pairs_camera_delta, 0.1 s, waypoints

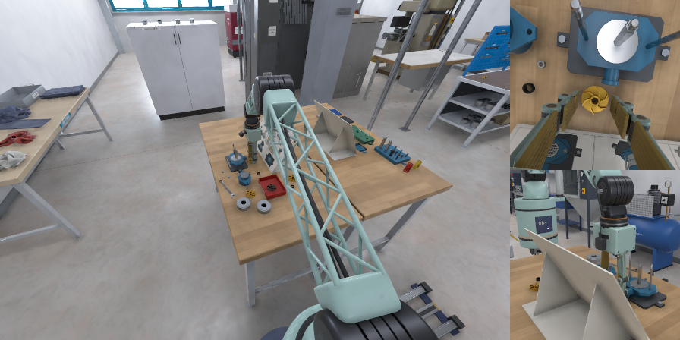R -17 -86 1335, 0 75 66, -32 -63 71, 65. Camera 858, 0 -75 -67

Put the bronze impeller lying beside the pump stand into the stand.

position x=+0 y=+4 z=+3 rotation rx=+0.2 ry=+0.4 rz=+0.4 grip=-1
